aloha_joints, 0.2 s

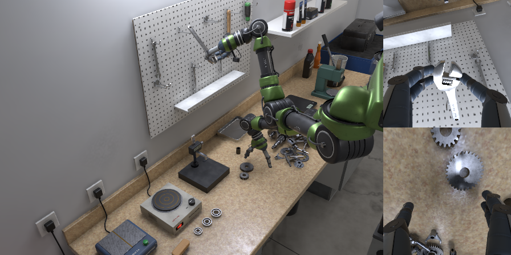R joints 0 39 37 0 -116 0, 601 -222 44, 0 0 -100, 100 0 0, 126, tips 0 -75 146, 12 74 147, -12 74 147. L joints -33 67 80 -66 -100 -96, 753 -29 681, 76 0 -65, 18 96 21, 46, tips 0 32 145, 12 -31 146, -12 -31 146. Torso joints 816. Camera -128 1085 1254, 57 -61 -55, -76 -65 -5
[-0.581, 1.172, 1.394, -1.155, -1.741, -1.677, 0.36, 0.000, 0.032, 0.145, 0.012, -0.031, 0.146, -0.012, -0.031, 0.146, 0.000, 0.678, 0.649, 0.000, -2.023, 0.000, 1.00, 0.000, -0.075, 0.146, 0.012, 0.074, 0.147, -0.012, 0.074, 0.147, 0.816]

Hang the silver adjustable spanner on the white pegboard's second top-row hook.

[-0.594, 1.163, 1.373, -1.140, -1.714, -1.615, 0.25, 0.000, 0.005, 0.136, 0.012, -0.010, 0.140, -0.012, -0.007, 0.139, 0.000, 0.677, 0.651, 0.000, -2.024, 0.000, 1.00, 0.000, -0.075, 0.146, 0.012, 0.074, 0.147, -0.012, 0.074, 0.147, 0.816]
